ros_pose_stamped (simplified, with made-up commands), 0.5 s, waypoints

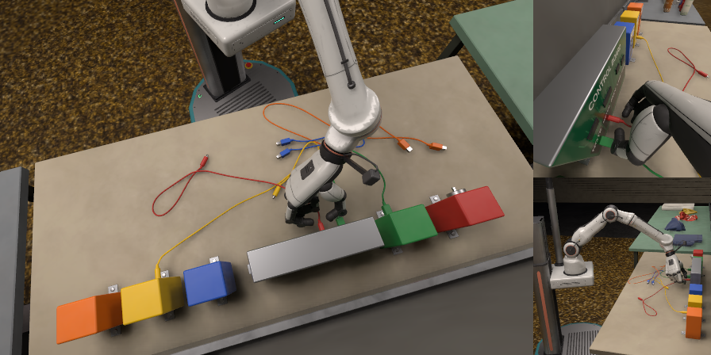R 793 -228 849, 55 2 -84, -39 -88 -27, 15, tips 24 41 156, 24 92 156, 9 62 99, -14 57 92, -31 57 80. Base. Camera 815 -381 1510, -29 16 -94, 60 80 -4
pose: {position: {x: 0.7931, y: -0.2277, z: 0.8486}, orientation: {x: -0.929, y: 0.235, z: -0.275, w: 0.078}}
gripper: {position: 0.0151}
thumb: {thumb_x: 0.0243, thumb_y: 0.0408, thumb_z: 0.1562}
index: {index_x: 0.0244, index_y: 0.0922, index_z: 0.1559}
middle: {middle_x: 0.0093, middle_y: 0.0622, middle_z: 0.0989}
ring: {ring_x: -0.0139, ring_y: 0.0573, ring_z: 0.0920}
little: {little_x: -0.0306, little_y: 0.0568, little_z: 0.0795}
base: {forward: 0.0000, left: 0.0000, turn_left: 0.000}

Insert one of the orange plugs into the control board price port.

pose: {position: {x: 0.7870, y: -0.2230, z: 0.8731}, orientation: {x: -0.930, y: 0.230, z: -0.276, w: 0.077}}
thumb: {thumb_x: 0.0243, thumb_y: 0.0412, thumb_z: 0.1548}
index: {index_x: 0.0245, index_y: 0.0928, index_z: 0.1568}
middle: {middle_x: 0.0092, middle_y: 0.0622, middle_z: 0.1055}
ring: {ring_x: -0.0139, ring_y: 0.0566, ring_z: 0.0941}
little: {little_x: -0.0307, little_y: 0.0566, little_z: 0.0832}
base: {forward: 0.0001, left: -0.0001, turn_left: 0.000}
